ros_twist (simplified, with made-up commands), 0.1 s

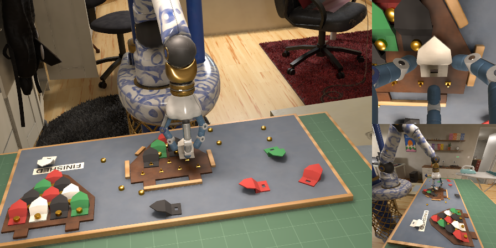R 493 38 54, 8 -3 -100, 50 87 1, 45, tips 0 -31 146, 28 16 147, -24 14 146. Base. Camera 1541 -43 707, -87 7 -49, 12 99 -8

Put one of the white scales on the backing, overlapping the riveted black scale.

twist: {linear: {x: 0.006, y: -0.002, z: -0.002}, angular: {x: 0.02, y: -0.06, z: -0.01}}
gripper: {position: 0.043}
thumb: {thumb_x: 0.000, thumb_y: 0.000, thumb_z: 0.000}
index: {index_x: 0.000, index_y: 0.000, index_z: 0.000}
middle: {middle_x: 0.000, middle_y: 0.000, middle_z: 0.000}
cmd_vel: {linear: {x: 0.000, y: 0.000}, angular: {z: 0.00}}
